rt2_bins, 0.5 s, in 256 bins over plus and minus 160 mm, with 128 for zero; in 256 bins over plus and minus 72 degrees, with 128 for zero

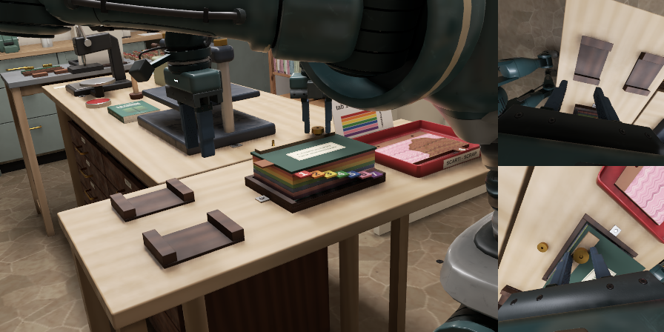R 498 -174 102, 2 -1 -100, -78 -63 0, 35. L 393 208 185, 0 0 -100, 99 -16 0, 50. Base. Camera -252 615 423, 74 -58 -35, -64 -77 -8

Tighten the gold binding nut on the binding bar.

0 128 128 128 128 128 172 218 128 128 128 128 128 128 139 128 128 128
